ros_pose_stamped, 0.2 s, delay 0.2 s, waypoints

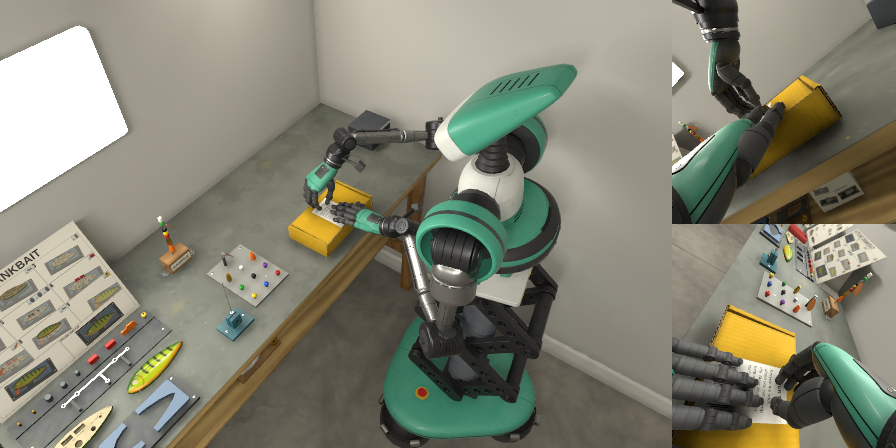R 525 -13 70, -1 -1 -100, 46 89 -1, 16, tips 15 32 124, 21 63 126, 4 63 125, -12 63 122, -28 65 109. L 403 -22 -4, 44 -6 -90, -89 12 -44, 30, tips 56 -104 74, 27 -144 96, 4 -154 100, -17 -145 96, -40 -123 85. Base. Camera -87 992 1230, 34 -59 -73, -89 -46 -4
right_pose: {position: {x: 0.5246, y: -0.0131, z: 0.0703}, orientation: {x: -0.239, y: -0.971, z: 0.007, w: 0.001}}
right_gripper: {position: 0.0162}
right_thumb: {thumb_x: 0.0152, thumb_y: 0.0315, thumb_z: 0.1241}
right_index: {index_x: 0.0213, index_y: 0.0627, index_z: 0.1258}
right_middle: {middle_x: 0.0040, middle_y: 0.0628, middle_z: 0.1255}
right_ring: {ring_x: -0.0122, ring_y: 0.0629, ring_z: 0.1216}
right_little: {little_x: -0.0275, little_y: 0.0650, little_z: 0.1094}
left_pose: {position: {x: 0.4033, y: -0.0224, z: -0.0040}, orientation: {x: -0.640, y: 0.734, z: -0.171, w: 0.149}}
left_gripper: {position: 0.0304}
left_thumb: {thumb_x: 0.0563, thumb_y: -0.1038, thumb_z: 0.0740}
left_index: {index_x: 0.0265, index_y: -0.1440, index_z: 0.0956}
left_middle: {middle_x: 0.0042, middle_y: -0.1545, middle_z: 0.1004}
left_ring: {ring_x: -0.0172, ring_y: -0.1455, ring_z: 0.0965}
left_little: {little_x: -0.0399, little_y: -0.1227, little_z: 0.0854}
base: {forward: 0.0000, left: 0.0000, turn_left: 0.000}

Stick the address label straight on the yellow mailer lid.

right_pose: {position: {x: 0.5244, y: -0.0139, z: 0.0646}, orientation: {x: -0.238, y: -0.971, z: 0.011, w: 0.005}}
right_gripper: {position: 0.0176}
right_thumb: {thumb_x: 0.0147, thumb_y: 0.0309, thumb_z: 0.1242}
right_index: {index_x: 0.0203, index_y: 0.0619, index_z: 0.1247}
right_middle: {middle_x: 0.0039, middle_y: 0.0658, middle_z: 0.1275}
right_little: {little_x: -0.0274, little_y: 0.0643, little_z: 0.1088}
left_pose: {position: {x: 0.3737, y: -0.0183, z: -0.0135}, orientation: {x: -0.640, y: 0.734, z: -0.173, w: 0.150}}
left_gripper: {position: 0.0294}
left_thumb: {thumb_x: 0.0556, thumb_y: -0.1033, thumb_z: 0.0750}
left_index: {index_x: 0.0265, index_y: -0.1423, index_z: 0.0973}
left_middle: {middle_x: 0.0043, middle_y: -0.1528, middle_z: 0.1025}
left_ring: {ring_x: -0.0184, ring_y: -0.1454, ring_z: 0.0972}
left_little: {little_x: -0.0400, little_y: -0.1228, little_z: 0.0853}
base: {forward: 0.0004, left: -0.0002, turn_left: 0.001}
